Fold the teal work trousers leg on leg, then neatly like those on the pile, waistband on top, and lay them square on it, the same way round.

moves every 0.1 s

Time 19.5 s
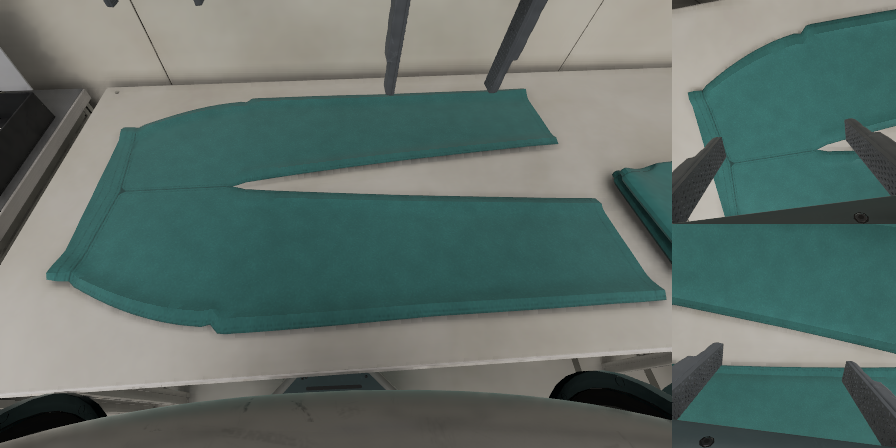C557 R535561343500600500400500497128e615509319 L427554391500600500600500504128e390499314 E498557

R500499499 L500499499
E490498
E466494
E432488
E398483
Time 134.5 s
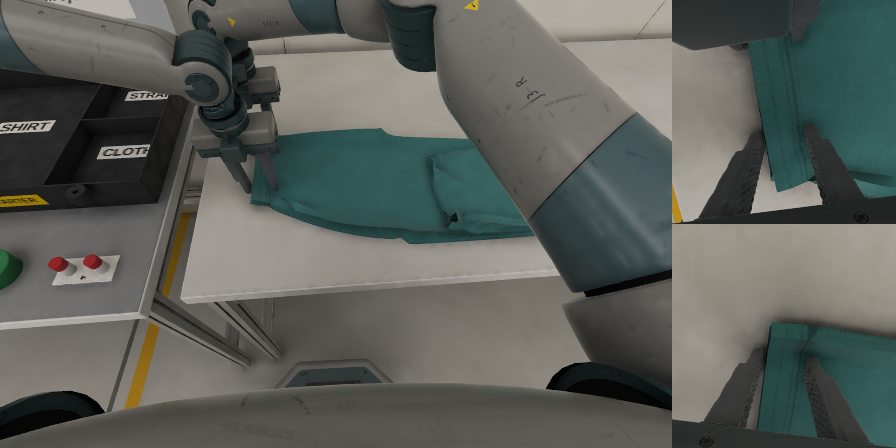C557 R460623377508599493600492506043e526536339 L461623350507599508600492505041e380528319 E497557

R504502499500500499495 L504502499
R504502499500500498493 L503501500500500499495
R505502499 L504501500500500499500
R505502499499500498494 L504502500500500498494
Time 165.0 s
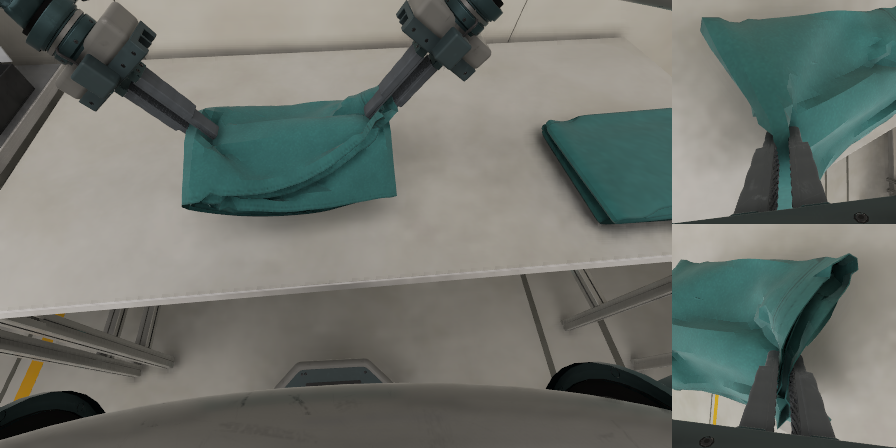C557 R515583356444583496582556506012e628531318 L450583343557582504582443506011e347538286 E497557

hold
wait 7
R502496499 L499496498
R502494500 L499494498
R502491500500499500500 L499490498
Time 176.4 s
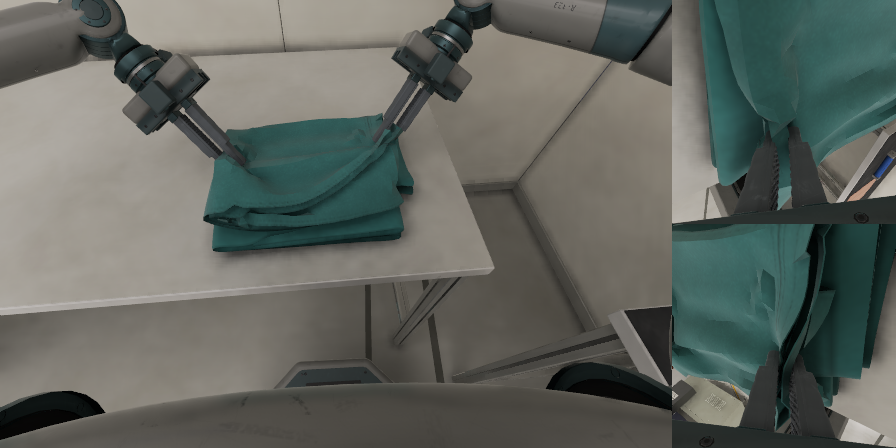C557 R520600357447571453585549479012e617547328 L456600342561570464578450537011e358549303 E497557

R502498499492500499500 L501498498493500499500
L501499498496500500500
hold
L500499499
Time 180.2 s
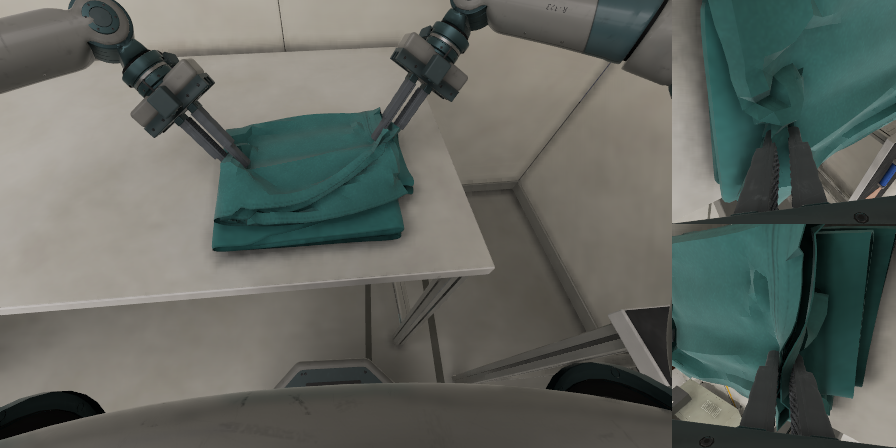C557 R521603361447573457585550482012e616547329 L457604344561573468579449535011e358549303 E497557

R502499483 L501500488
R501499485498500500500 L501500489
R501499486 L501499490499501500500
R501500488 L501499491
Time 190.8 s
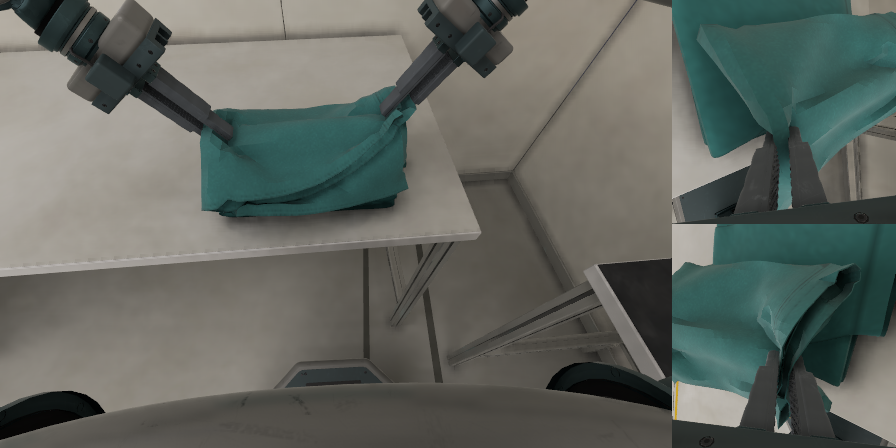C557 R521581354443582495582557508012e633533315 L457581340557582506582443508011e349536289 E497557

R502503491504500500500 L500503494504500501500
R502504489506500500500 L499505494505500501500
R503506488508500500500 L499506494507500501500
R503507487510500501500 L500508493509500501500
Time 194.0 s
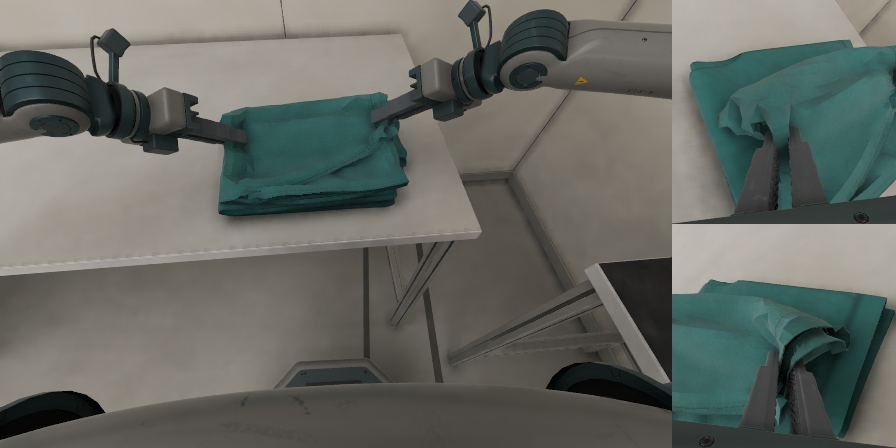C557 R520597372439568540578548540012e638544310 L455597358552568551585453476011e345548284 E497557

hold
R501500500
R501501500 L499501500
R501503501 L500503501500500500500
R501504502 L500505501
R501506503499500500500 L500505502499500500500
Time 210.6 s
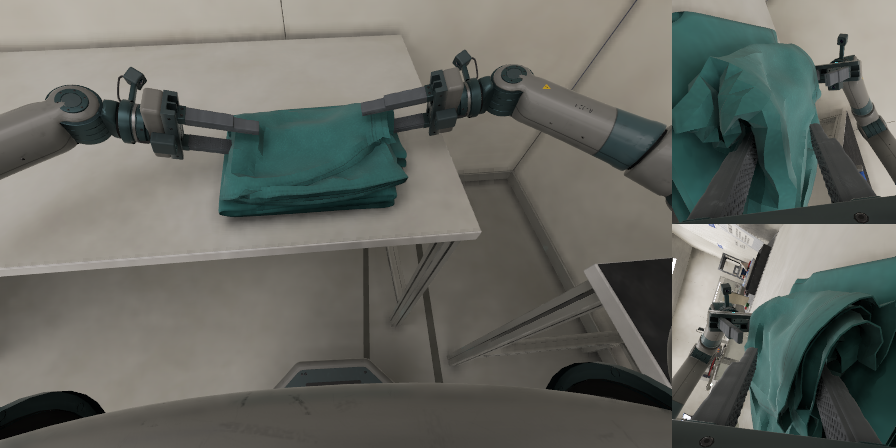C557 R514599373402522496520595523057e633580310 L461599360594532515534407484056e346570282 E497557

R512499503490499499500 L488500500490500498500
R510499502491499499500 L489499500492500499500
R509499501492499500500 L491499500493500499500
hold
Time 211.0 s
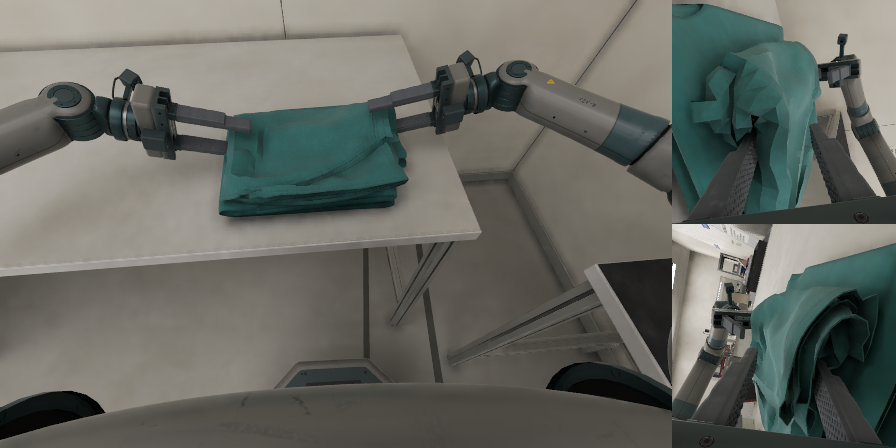C557 R517599374403522492521597513057e633578311 L458599360594531512532406493056e346570282 E497557

R503499500
hold
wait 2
R501500498499501499500
R502501496496501499500
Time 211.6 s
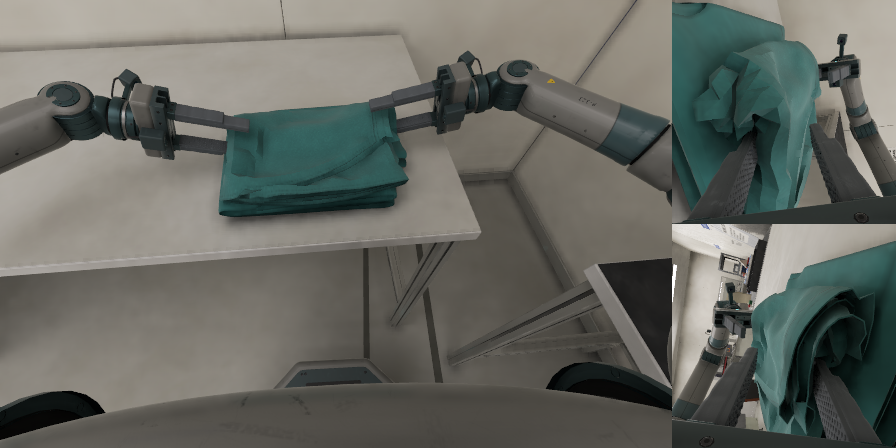C557 R517599374403522492521597512057e633578311 L458599360594531511532405494056e346570282 E497557

R503503495495501499500
R503503494496501500500
R503503493
R503502492
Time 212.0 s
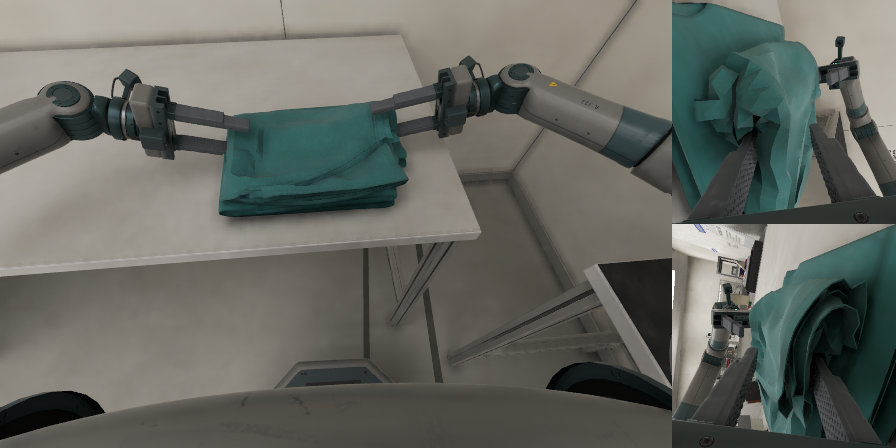C557 R518600373403522492521597507056e634578310 L458599360594531511532405494056e346570282 E497557

R503502492
R503503493
R503503493
R502503493
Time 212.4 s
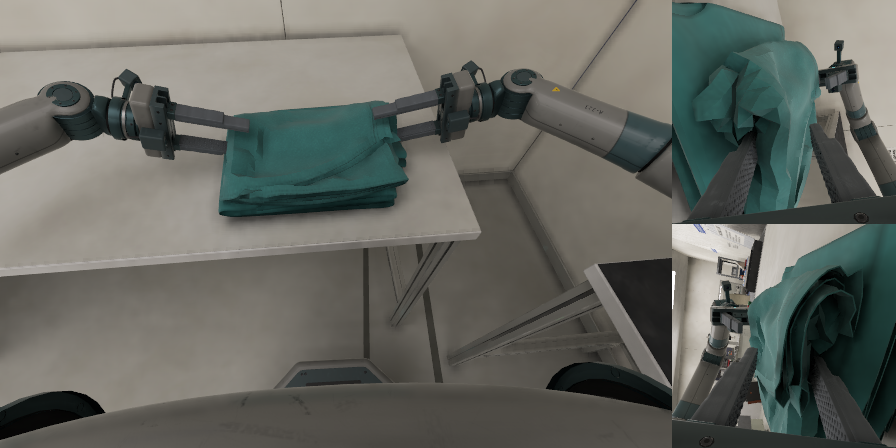C557 R519602371403522492521597507057e636579308 L458599360594531511532405494056e346570282 E497557

R501503493
R501503494
R501503495
R500499500
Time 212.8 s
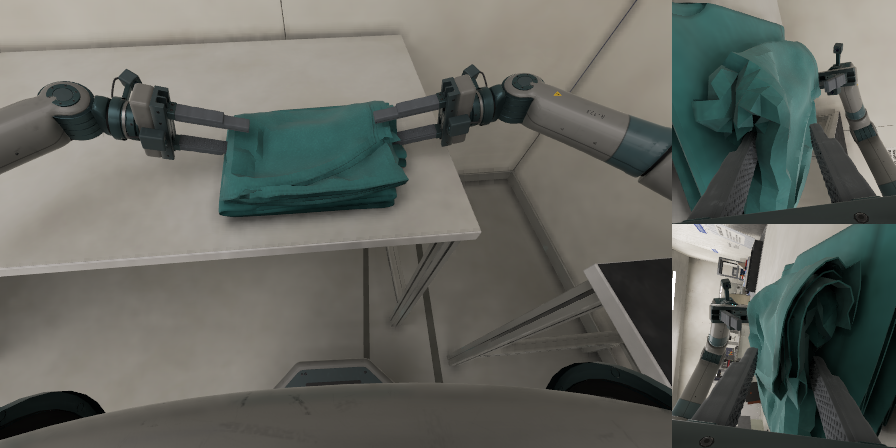C557 R520602369403522493521598507056e636579307 L458599360594531511532405494056e346570282 E497557

hold
hold
hold
hold
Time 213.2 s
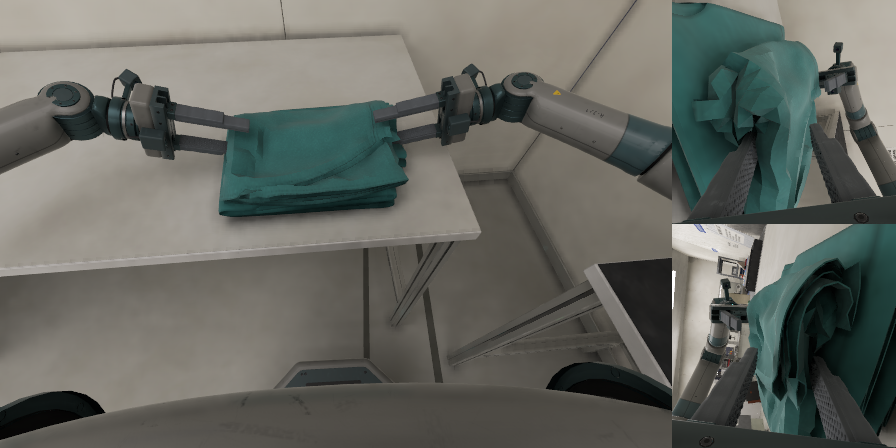C557 R519602370403522492521597507056e636579307 L458599360594531511532405494056e346570282 E497557

hold
R499499498 L499501499500500500489
R498498498 L498504499500500500478
R496498496 L498506500
R494498495500500501500 L498507500500500500489
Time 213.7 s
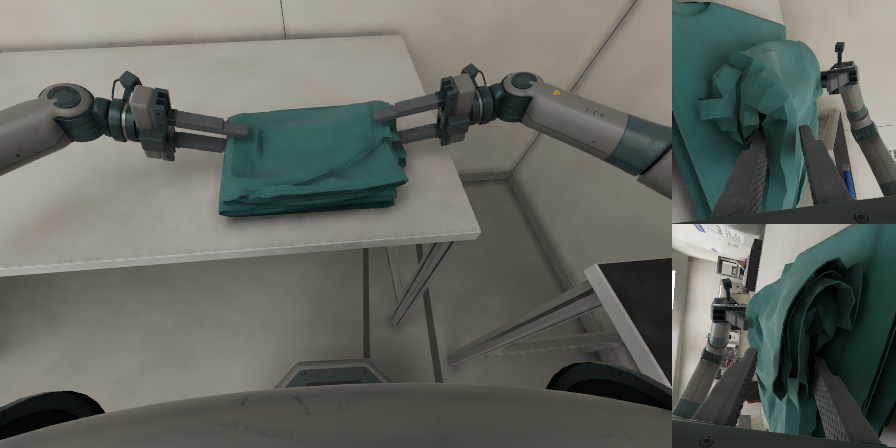C557 R519602370403522492521597507057e636579307 L457600360594531511532405494034e346571282 E497557

R493498495 L498507500
R493498495 L498507499500500500490
R493498496500500501500 L497507499500500500490
R492499497 L498507499500500500493
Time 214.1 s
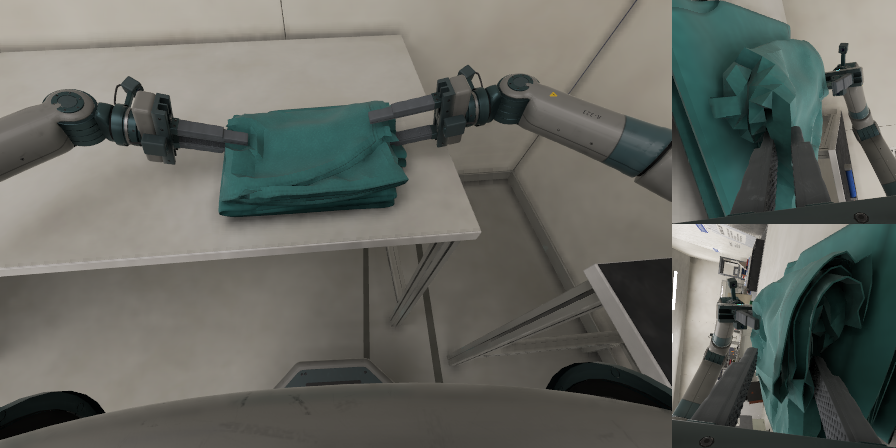C557 R517602368403521492520598507057e636579307 L456603360594531511532405494014e346572282 E497557

R492499498500500501500 L498505499500500500493
R492499498 L499502499500500500494
R492499498500500501500 L500500499500500500494
R493499498 L500499499500500500495
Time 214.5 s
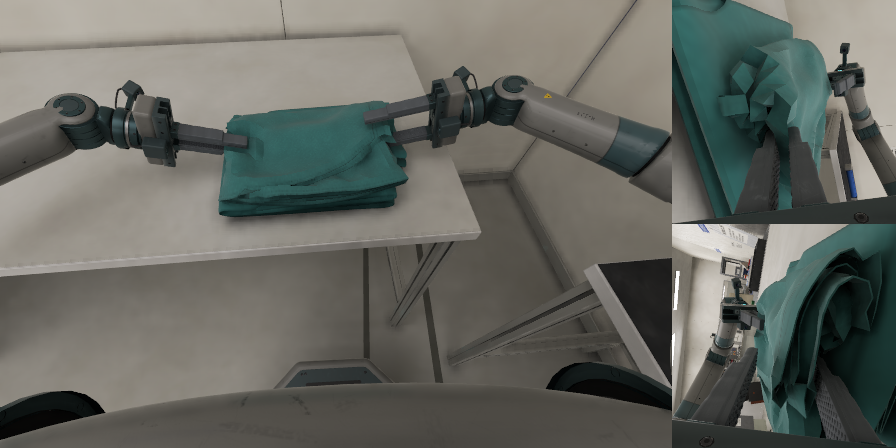C557 R514602368402520492520598507057e635580308 L456604360594531511532405494011e346573281 E497557

R494500499500500501500
R495499499
hold
hold
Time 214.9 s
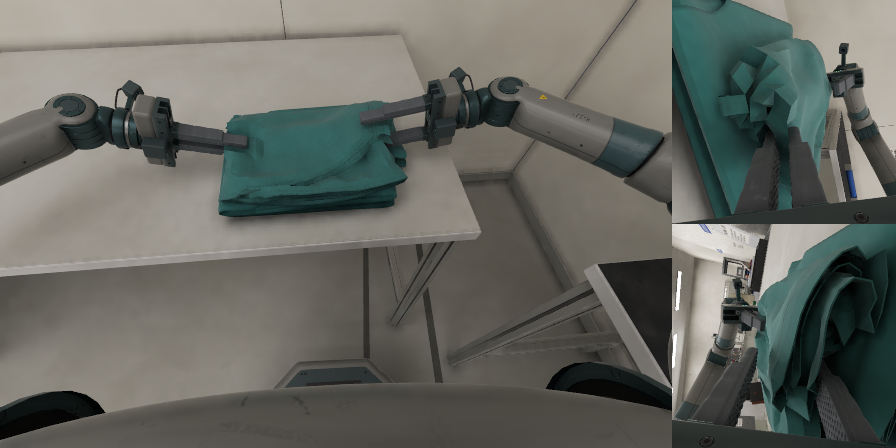C557 R512602368402519492519598507056e634581309 L456604360594531511532405494011e346573281 E497557

hold
hold
R500501499500500500489
R500503499500500499478
R501505500
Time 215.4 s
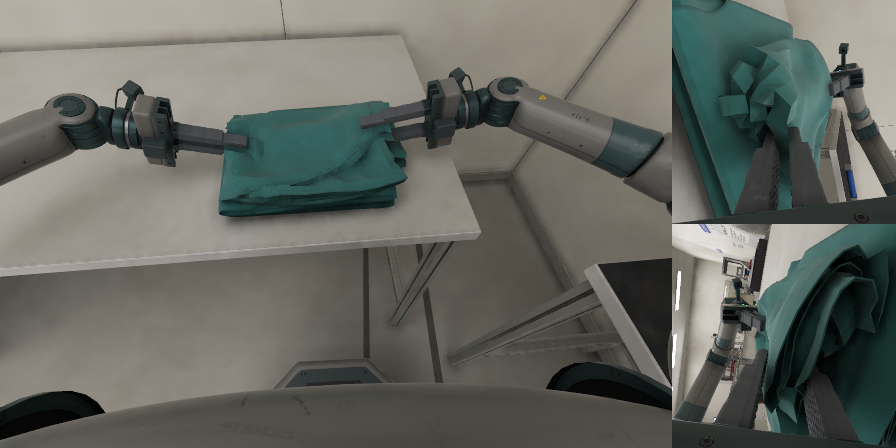C557 R512602368402520492519598507035e634581309 L456604360594531511532405494011e346573281 E497557

R501505500500500498490
R502505500501500498490
R501504499501500498490
R502504499501500498490
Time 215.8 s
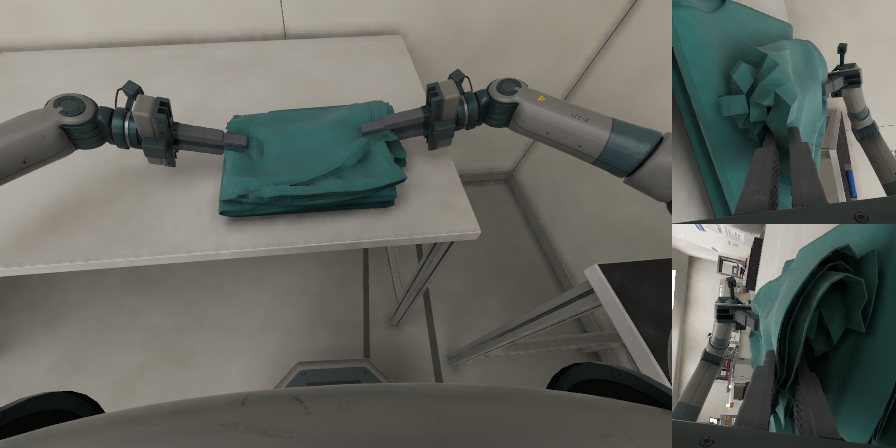C557 R513604368403522492521597507017e634581309 L456604360594531511532405494011e346573281 E497557

R501504499500500498491
R501503500500500498491
R500501500500500499493
R500500499500500500493
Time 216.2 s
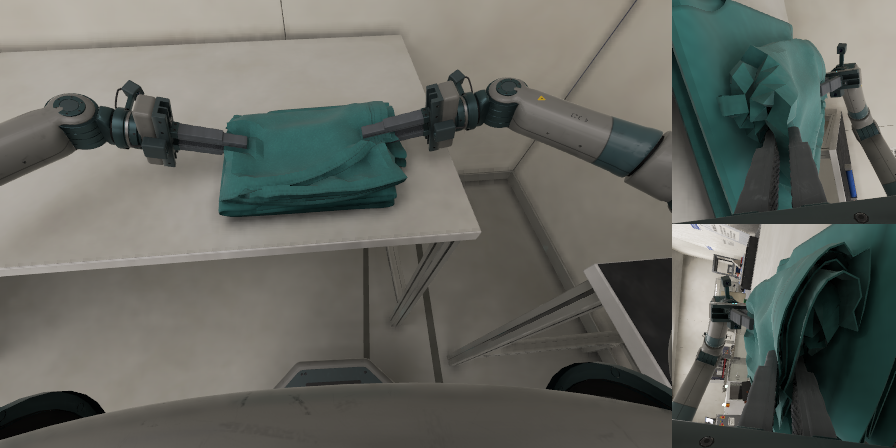C557 R513605368403524492523597507013e634580309 L456604360594531511532405494011e346573281 E497557

R500500499500500500493
hold
hold
hold
R500498499502500500500 L500499499503501501500
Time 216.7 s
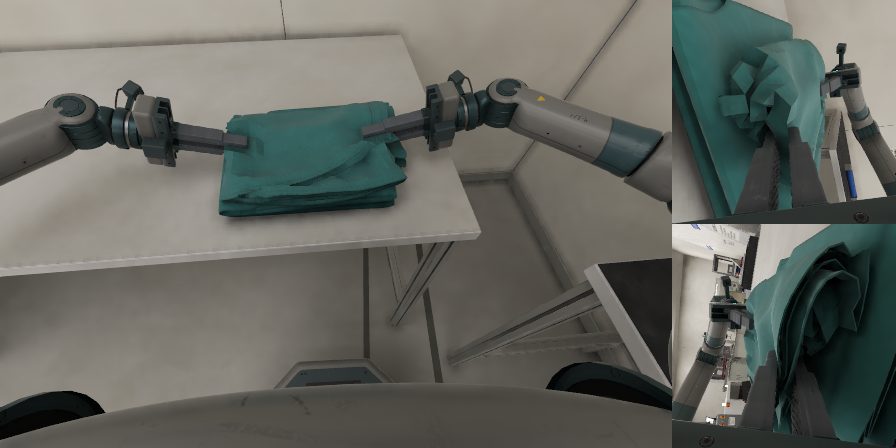C557 R513605368403523492523597507013e634580309 L456604360594531511532405494011e346573281 E497557

R500497499505499500500 L500498499505502501500
R500495498509498500500 L501496498509503501500
R501493497513497500500 L501494497512504501500
R501492496517496500500 L500492496516505502500
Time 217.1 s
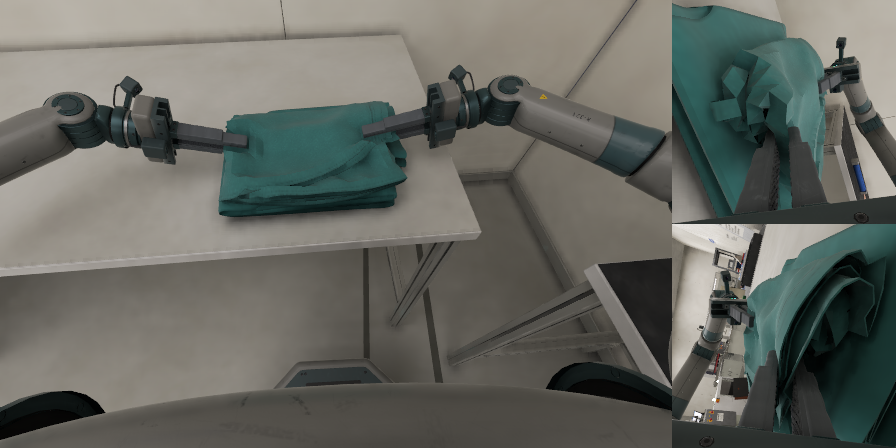C557 R513604368403524492523596518013e634580309 L456603360595531511532407483011e346573281 E497557

R502490496520495500500 L500490496518506502500
R502490495522495501500 L500490495520506502500
R502489494522494501500 L500489494520507502500e499500498
R502490493522494501500 L500490493521507502500e498499497
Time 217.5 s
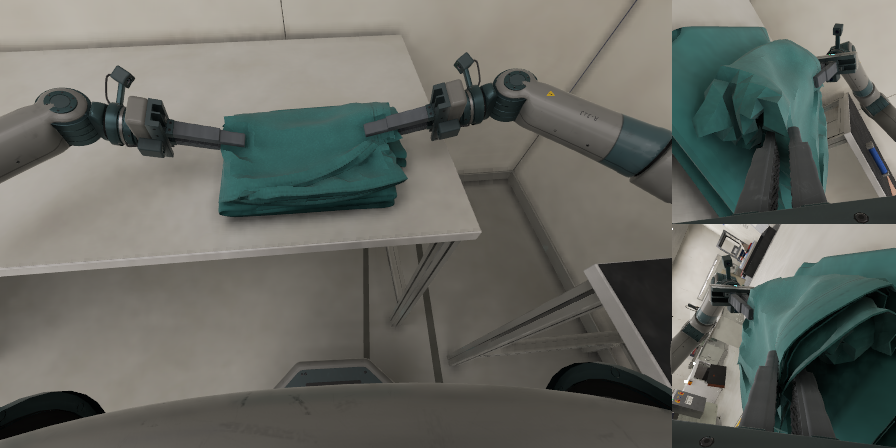C557 R514601366404526492520589542012e635580307 L456600359595530511532414461011e346574280 E497557

R502488493522494501500 L500489493521507502500
R502489493522494500500 L500490493521506502500
R503488493522494501500 L500489493521506502500
R503489493522494501500 L500490492521507502500
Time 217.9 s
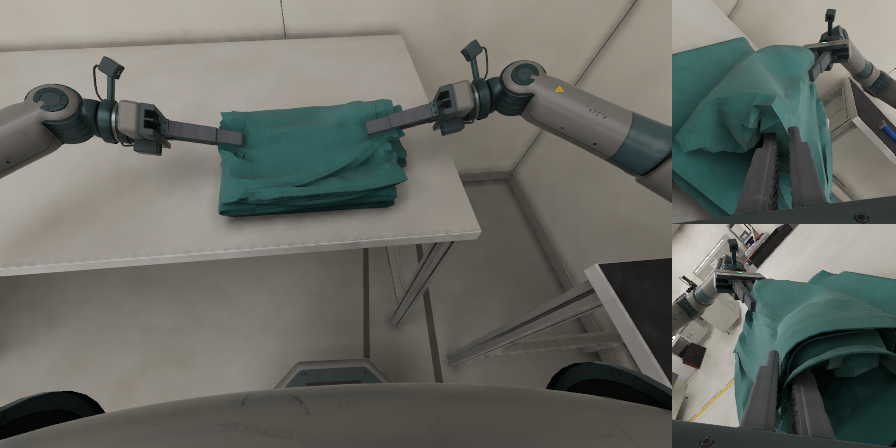C557 R515598364404527493516576563011e636580306 L456597357595530512531426440011e345574278 E497557

R503489492522494501500e503498497 L499490492521507502500
R503489492522493501500 L499489492521507502500
R504489492522493500500 L499489492520507502500
R504490492520494500500 L499490492519506502500
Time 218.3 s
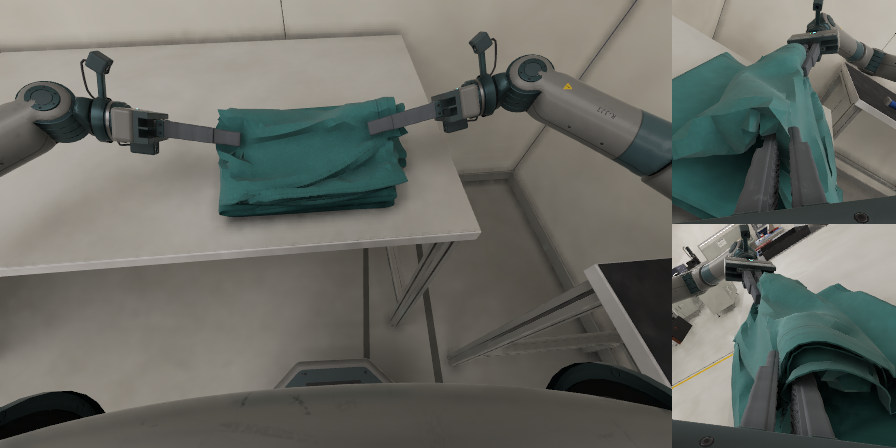C557 R515595362404528492510558581011e637580305 L456594354595529511527443423011e344575276 E497557

R504491493518495500500 L498492493517505502500
R504493494514496500500 L498493494513504502500
R503494496510497500500 L498495495510503502500
R503496498506498500500 L498496497506502501500
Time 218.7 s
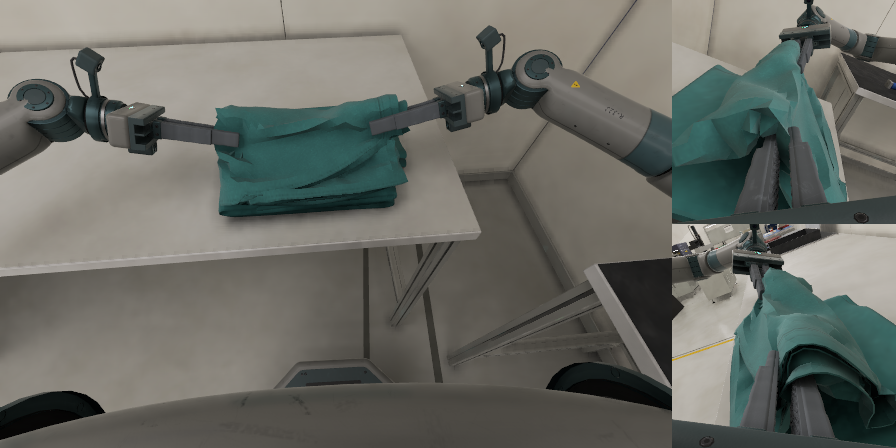C557 R515593360405529493507545589011e638580304 L456593353595529511524455414011e344575275 E497557

hold
hold
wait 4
R503496498 L497496498500500501500
R503493497500500499500 L498493497500500502500
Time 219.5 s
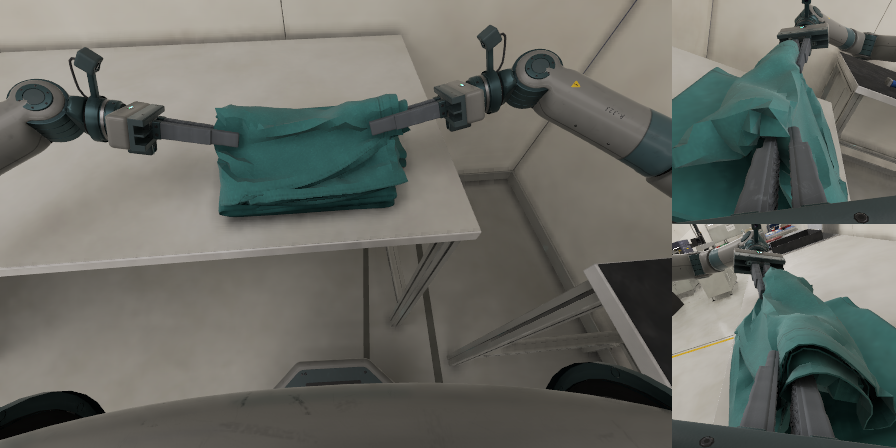C557 R515592360405529492506543590011e638580304 L457592352595529511524456413011e344575275 E497557

R503488496501500498500 L498488496
R503484495501500497500 L498484494500500503500
R503482494501500497500 L498482493500500503500
R503481493500500497500 L499481493500500504500e497485501
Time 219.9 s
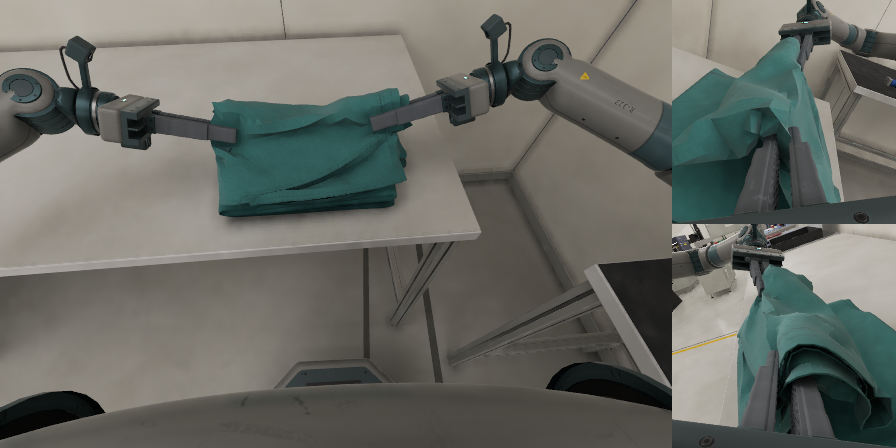C557 R515588359405531493507543590011e639577304 L457588351594532511525457413011e343572274 E497557

R503481493500500497500 L499481494e498486502
R502482494500499496500 L499481494500500503500e498486502
R502484495 L499484494500500503500
R502487496 L499487495
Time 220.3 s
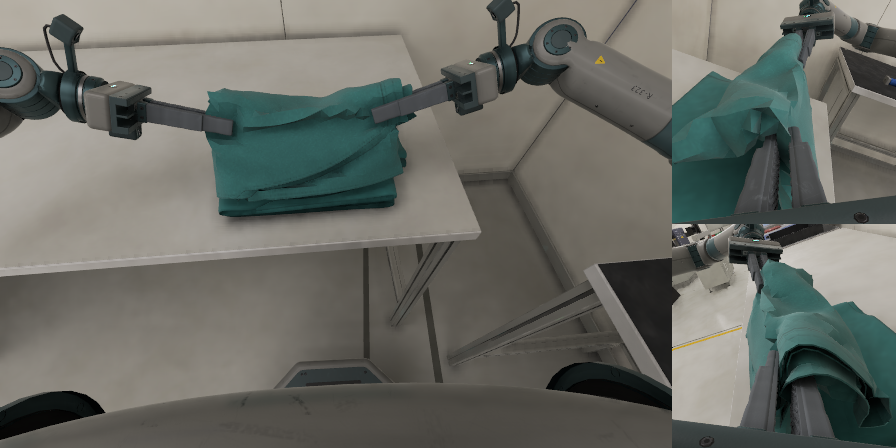C557 R515583357407535492508543590011e640572305 L457583349593535511526457413011e342568275 E497557

R502491497501500499500 L498491496
hold
hold
hold
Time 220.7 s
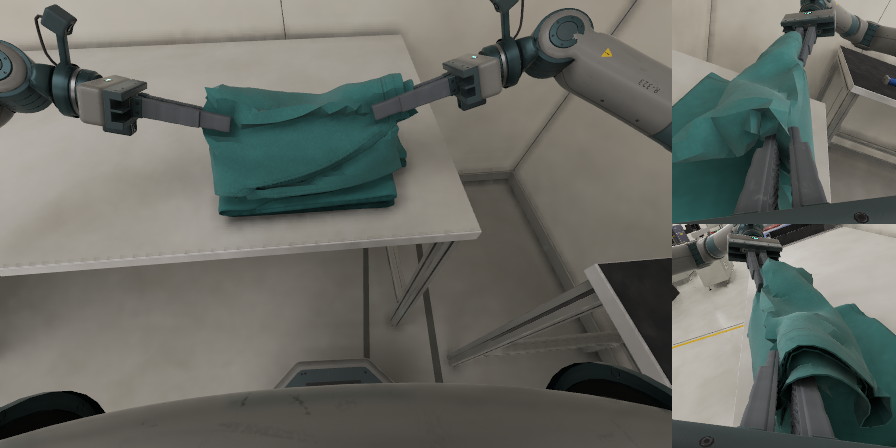C557 R515581356407535492509542590011e640571305 L457581348593535511527458413011e342567274 E497557

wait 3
R502498503 L498499503
R502498507 L498499507
R501499514 L497499514
R500500520 L497500519
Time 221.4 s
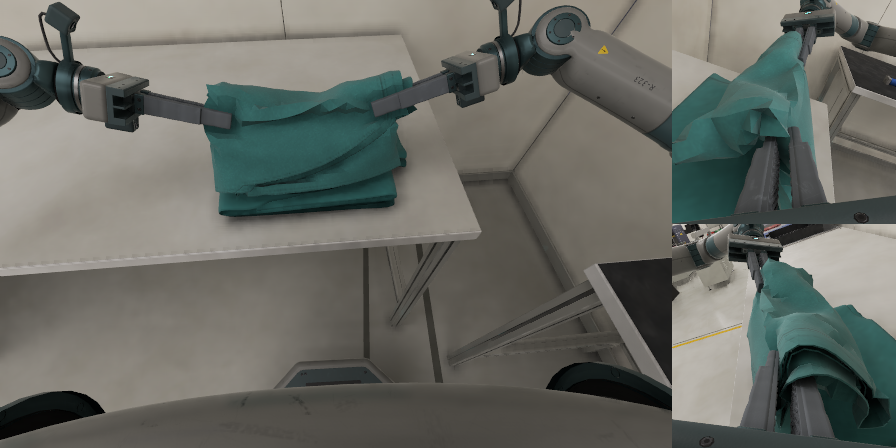C557 R515581359407535492508542590011e639571306 L457581351593535511527458413011e343567276 E497557

R500500526 L496500526500500501500
R499500532 L496500531
R499500538 L495500538
R498500543e475498525 L494500542e518503531
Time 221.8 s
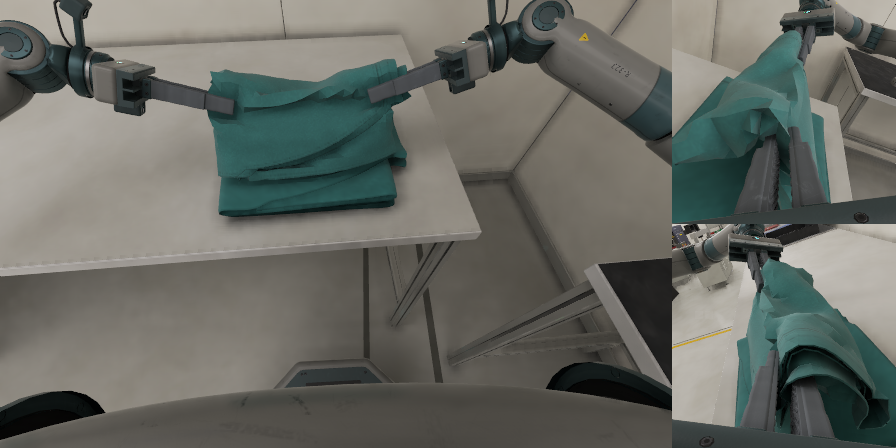C557 R514582369407535492508542590011e634573312 L456581362593536511526457413011e346569283 E497557

R498500546499501499500 L494500546e520501533
R498500548498501499500 L493500547499499500500
R498499547497502499500 L494500547497498500500
R498499546496502499500 L494499546496498500500
